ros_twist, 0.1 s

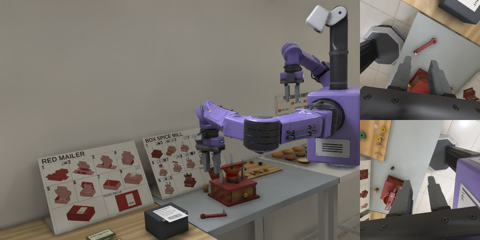R 263 -171 409, 0 0 -100, -100 -9 0, 30. L 429 316 204, 0 -2 -100, 99 -11 0, 34. Base. Camera -137 1360 568, 55 -82 -15, -84 -54 -7

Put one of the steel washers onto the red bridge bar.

right_twist: {linear: {x: 0.117, y: -0.084, z: -0.187}, angular: {x: 0.00, y: 0.00, z: 0.20}}
right_gripper: {position: 0.032}
left_twist: {linear: {x: 0.000, y: 0.000, z: 0.000}, angular: {x: 0.00, y: 0.00, z: 0.00}}
left_gripper: {position: 0.034}
cmd_vel: {linear: {x: 0.000, y: 0.000}, angular: {z: 0.00}}
